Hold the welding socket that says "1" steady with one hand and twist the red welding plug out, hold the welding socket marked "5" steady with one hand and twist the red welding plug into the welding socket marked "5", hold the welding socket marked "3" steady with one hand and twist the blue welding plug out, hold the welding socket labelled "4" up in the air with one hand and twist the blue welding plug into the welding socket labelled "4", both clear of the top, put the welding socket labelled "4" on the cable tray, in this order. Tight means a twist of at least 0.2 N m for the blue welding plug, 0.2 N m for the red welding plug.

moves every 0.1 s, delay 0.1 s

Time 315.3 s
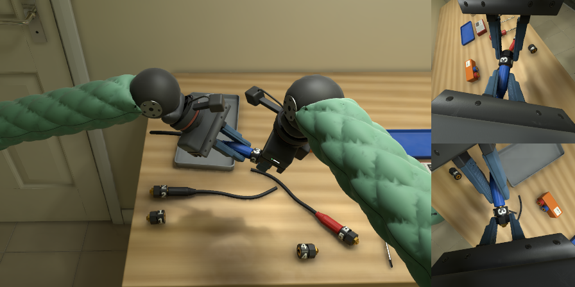C542 R524638390479591536543476587027e568585248 L515637395574567499459544420020e353635395

L498499497484499508500
L497499497483499508500
L497499497483499508500
L498499497483499508500
L498498497484499508500e520498493
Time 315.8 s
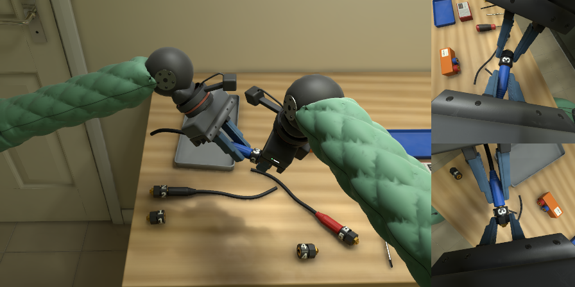C542 R524638390479591535542476587027e568585248 L515637395563574477456510411020e360635393

L498498497484499508500
L498498497484499508500
L498498497483499508500
L498498497484499508500
L498498497484499508500
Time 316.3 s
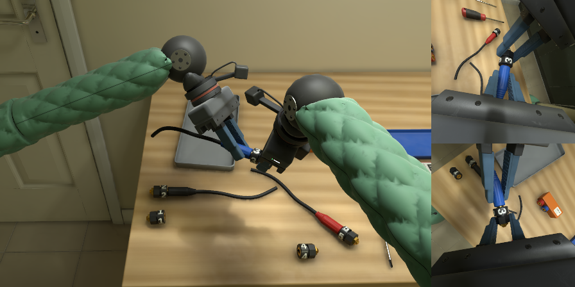C542 R524637390479591535542476587027e568585248 L514637394552572454459475412020e368635390

L497498497484499508500
L497498497483499508500
L498498497483499508500
L498498497485499508500
L495498499490499505500
